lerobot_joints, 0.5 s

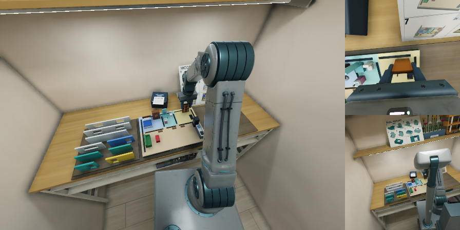R joints 2 26 2 106 -1 47 -9, 548 2 83, 2 0 -100, 18 -98 0, 48. Torso joints 497. Base. Camera 1 143 645, 65 -6 -76, -9 -100 0
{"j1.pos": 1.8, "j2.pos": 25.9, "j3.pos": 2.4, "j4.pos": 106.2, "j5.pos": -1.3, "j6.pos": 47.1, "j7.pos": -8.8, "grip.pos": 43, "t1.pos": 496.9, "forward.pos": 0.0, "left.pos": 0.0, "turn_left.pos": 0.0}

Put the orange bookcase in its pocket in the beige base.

{"j1.pos": 1.7, "j2.pos": 26.4, "j3.pos": 2.4, "j4.pos": 106.6, "j5.pos": -1.4, "j6.pos": 46.2, "j7.pos": -8.8, "grip.pos": 36, "t1.pos": 496.9, "forward.pos": 0.1, "left.pos": 0.0, "turn_left.pos": 0.0}
